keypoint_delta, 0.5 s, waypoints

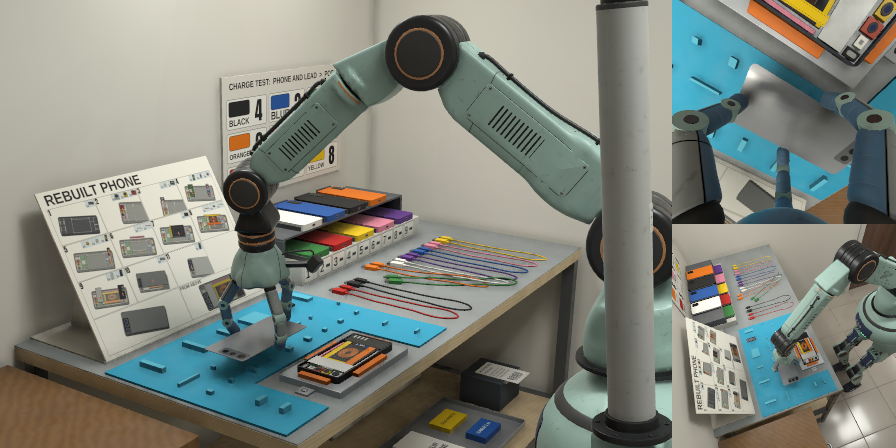R -108 562 1407, 7 99 13, -56 15 -82, 90, tips 0 -53 147, 48 26 146, -45 24 147. Base. Camera 614, 0 26 96, 100 -1 0

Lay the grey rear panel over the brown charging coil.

R614500495496502487513499510t500501500i496500500m504499500
